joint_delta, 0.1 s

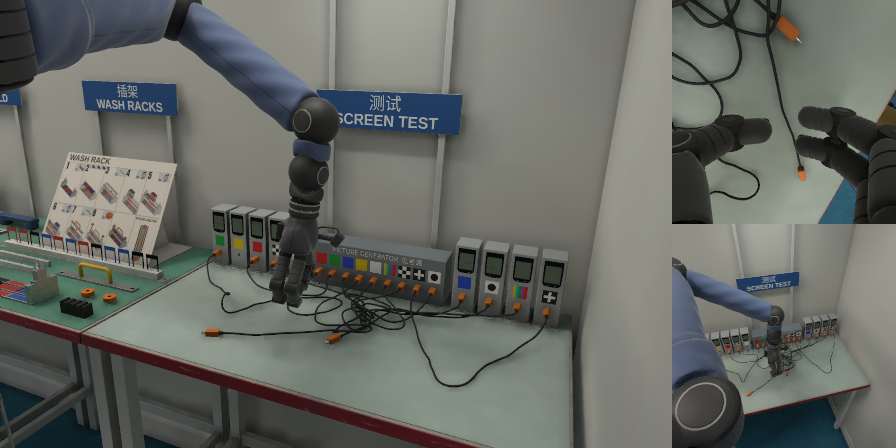R joints 100 12 116 125 66 -2 -21, 358 -625 83, -2 12 -99, -93 37 6, 22, tips 0 -23 158, 15 22 160, -15 22 160. Torso joints 767. Base. Camera -601 -590 543, 95 -12 -30, -12 -99 2

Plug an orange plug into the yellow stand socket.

R486442524540499478417500t500500500i500500500m500500500 B500500500
